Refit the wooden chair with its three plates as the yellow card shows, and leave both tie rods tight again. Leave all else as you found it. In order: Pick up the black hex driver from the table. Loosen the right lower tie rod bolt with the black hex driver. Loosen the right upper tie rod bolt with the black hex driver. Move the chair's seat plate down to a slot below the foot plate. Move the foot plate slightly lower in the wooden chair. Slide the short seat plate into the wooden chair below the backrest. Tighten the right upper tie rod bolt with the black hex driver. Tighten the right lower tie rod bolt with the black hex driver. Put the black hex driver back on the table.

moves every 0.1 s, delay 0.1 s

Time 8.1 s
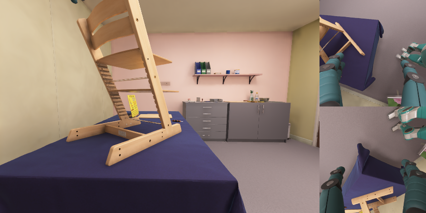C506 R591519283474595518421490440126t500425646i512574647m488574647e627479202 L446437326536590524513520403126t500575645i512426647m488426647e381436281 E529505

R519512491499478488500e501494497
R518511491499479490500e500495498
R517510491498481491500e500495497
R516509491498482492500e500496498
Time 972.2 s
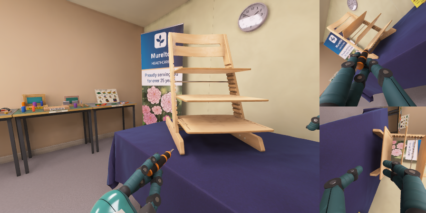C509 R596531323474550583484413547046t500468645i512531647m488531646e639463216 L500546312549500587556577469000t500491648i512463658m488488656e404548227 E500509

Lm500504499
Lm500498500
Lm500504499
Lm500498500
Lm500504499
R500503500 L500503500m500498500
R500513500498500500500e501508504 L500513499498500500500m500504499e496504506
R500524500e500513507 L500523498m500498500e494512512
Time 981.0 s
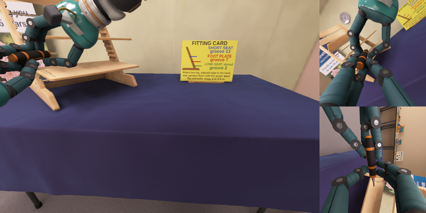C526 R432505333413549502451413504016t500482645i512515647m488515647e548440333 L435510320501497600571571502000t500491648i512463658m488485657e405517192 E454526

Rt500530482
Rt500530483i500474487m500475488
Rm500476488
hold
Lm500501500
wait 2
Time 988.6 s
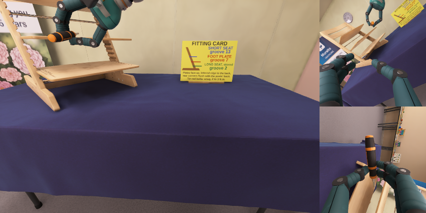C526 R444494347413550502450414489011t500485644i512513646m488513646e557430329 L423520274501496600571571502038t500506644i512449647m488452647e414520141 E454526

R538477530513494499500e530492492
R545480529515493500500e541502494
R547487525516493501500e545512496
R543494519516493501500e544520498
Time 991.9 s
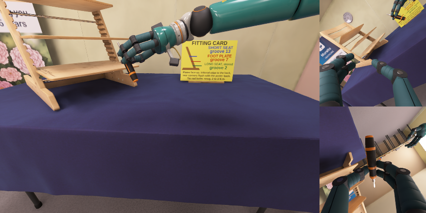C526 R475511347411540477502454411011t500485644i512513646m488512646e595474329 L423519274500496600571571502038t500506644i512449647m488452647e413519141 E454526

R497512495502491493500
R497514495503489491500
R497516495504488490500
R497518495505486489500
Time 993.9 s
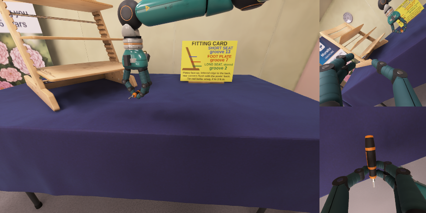C526 R478542361501600500591499458011t500485644i512513646m488512646e550471343 L423520274501496600571571502038t500506644i512449647m488452647e414519141 E454526

hold
hold
R500503500
R500508500
R500514499
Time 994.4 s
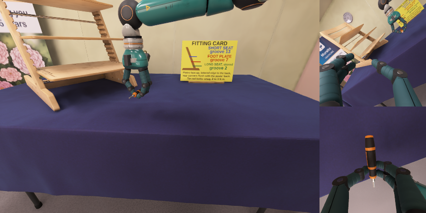C526 R478542361500600500591500459011t500485644i512513646m488512646e550471343 L423519274501496600571571502038t500506644i512449647m488452647e414519141 E454526

R500520499
R500525500
R501528501
R501527500
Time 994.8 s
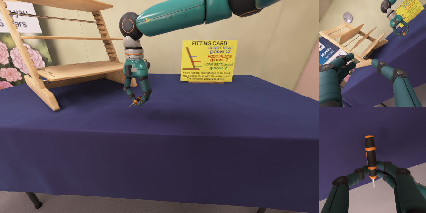C526 R478550361500600500591500459011t500485644i512513646m488512646e549475343 L423519274501496600571571502038t500506644i512449647m488452647e414519141 E454526

R500524500501500500500
R500518501
R500513500
R500507500
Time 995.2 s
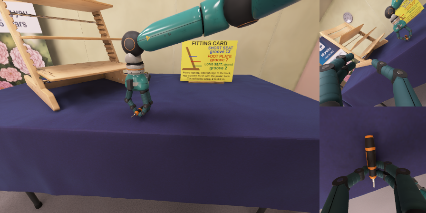C526 R479561361500600500591500459011t500485644i512513646m488512646e548480342 L423519274501496600571571502038t500506644i512449647m488452647e414519141 E454526

R500504500
hold
hold
hold
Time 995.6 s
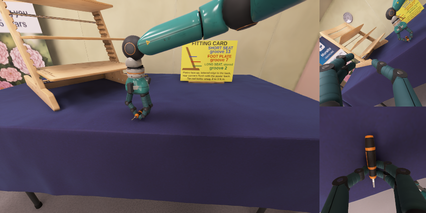C526 R479563361500600501591500459011t500485644i512513646m488512646e547481342 L423519274501496600571571502038t500506644i512449647m488452647e414519141 E454526

R500501500
hold
R500501500
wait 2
R500501500
R500502500
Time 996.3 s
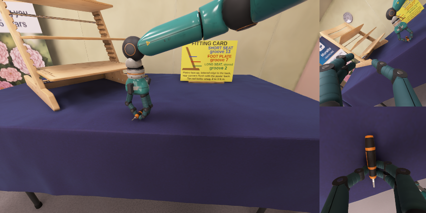C526 R479563361500600501591500459011t500485644i512513646m488512646e547481342 L423519274501496600571571502038t500506644i512449647m488452647e414519141 E454526

hold
hold
hold
R500501500
R500502500
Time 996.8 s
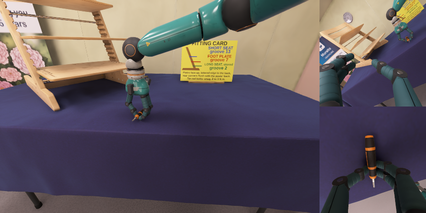C526 R479564361500600501591500459011t500485644i512513646m488512646e547482342 L423519274501496600571571502038t500506644i512449647m488452647e414519141 E454526

hold
Rt500530483i500475488m500476488
hold
hold
R500502500
R500503500
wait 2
Rt500526486i500478490m500480490
Rt500511494i500493496m500494496
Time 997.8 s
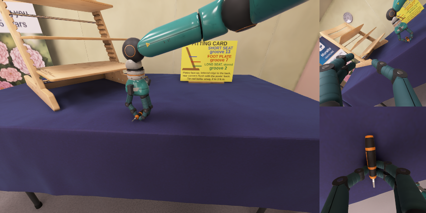C526 R479564361500600501591500459011t500485644i512513646m488512645e547482342 L423520274501496600571571502038t500506644i512449647m488452647e414519141 E454526

Rt500492500i500510500m500511500
Rt500485502i500517501m500517501
Rt500483502i500519502m500519502
R501502499i500519502m500519502 L500500500
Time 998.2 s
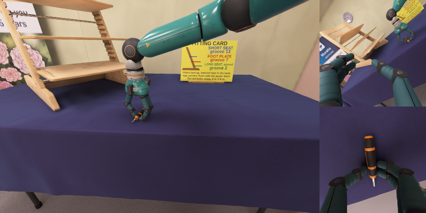C526 R478564361500600501591500459024t500478644i512519645m488519645e547482342 L423520274501496600571571502038t500506644i512449647m488452647e414519141 E454526

Rt500488502i500516502m500516502
Rt500495501i500513501m500513501
Rt500501500i500511501
Rt500504499i500501501m500501501
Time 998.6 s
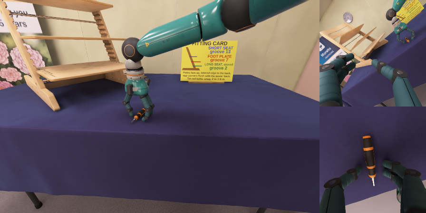C526 R478564361500600501591500459048t500467646i512531646m488531646e547482342 L423520274501496600571571502038t500506644i512449647m488452647e414519141 E454526

Rt500510498i500492500m500493500
Rt500516496i500486498m500487498
Rt500517495i500485497m500486497
Rt500494501i500503501m500504501
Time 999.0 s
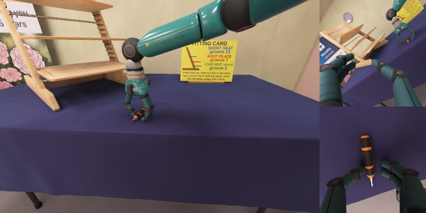C526 R478564361501600500591500459030t500478643i512525645m488524645e547482342 L423520274501496600571571502038t500506644i512449647m488452647e414519141 E454526

Rt500487503i500508502m500509502
Rt500485504i500512503m500511503
Rt500493502i500510503m500509503
R501500500i500509502m500508502
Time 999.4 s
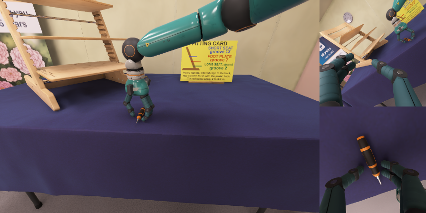C526 R478564361500600501591500459041t500469645i512527646m488528646e547482342 L423520274501496600571571502038t500506644i512449647m488452647e414519141 E454526

R502496499m500507502
R502487499t500501500i500507501m500506501
R501478499i500501500m500499500
R504472496i500496499m500496499
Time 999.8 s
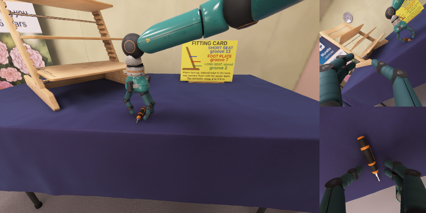C526 R479560361500600501591500459050t500468646i512535648m488535648e548480342 L423519274501496600571571502038t500506644i512449647m488452647e414519141 E454526

R509468492i500495499m500495499
R515466486
R519467481
R520470481
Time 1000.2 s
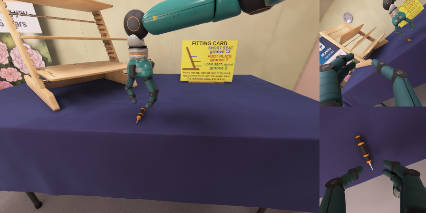C526 R484546356500600501591501459045t500469646i512531647m488531647e555473343 L423519274501496600571571502038t500506644i512449647m488452647e414519141 E454526

R518474482
R513481487
R509488491
R505494496
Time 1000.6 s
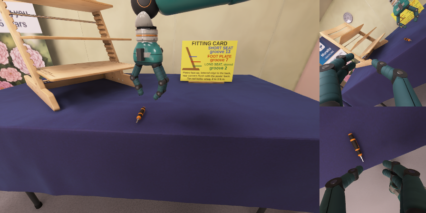C526 R490536350500600501591501459045t500469646i512531647m488530647e564465342 L423520274501496600571571502038t500506644i512449647m488452647e414519141 E454526

R501498499
hold
hold
E502499
E517486
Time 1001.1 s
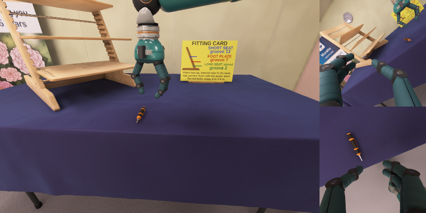C526 R491535349500600501591500459045t500469646i512531647m488530647e565464341 L423520274501496600571571502038t500506644i512449647m488452647e414519141 E454526

E544461
E574433
E593416
E593417
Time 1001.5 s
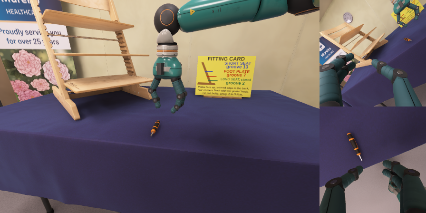C518 R510538349500600500584500445045t500469646i512531647m488530647e582467330 L431523285516496599570571492038t500506644i512449647m488452647e402523155 E463518

E570437
hold
hold
hold
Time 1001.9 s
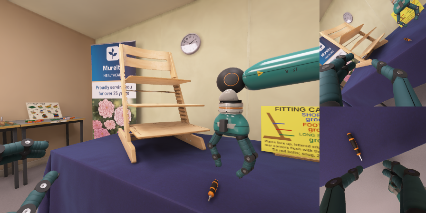C501 R549545339500600500561500421045t500469646i512531647m488530647e611474298 L454530305547496588564571469038t500506644i512449647m488452647e384530191 E482501

hold
hold
hold
hold
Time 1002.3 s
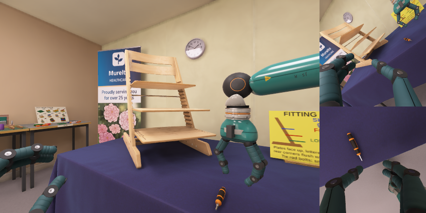C500 R551546339500600500560500420045t500469646i512531647m488530647e612475296 L455530305549496587563571468038t500506644i512449647m488452647e383530194 E483500

hold
hold
hold
hold
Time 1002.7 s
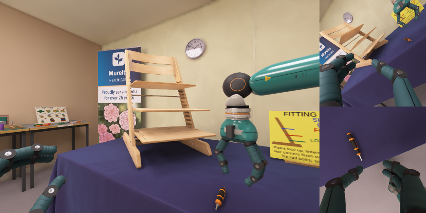C500 R551546339500600500560500420045t500469646i512531647m488530647e612475296 L455530305549496587563571468038t500506644i512449647m488452647e383530194 E483500

done
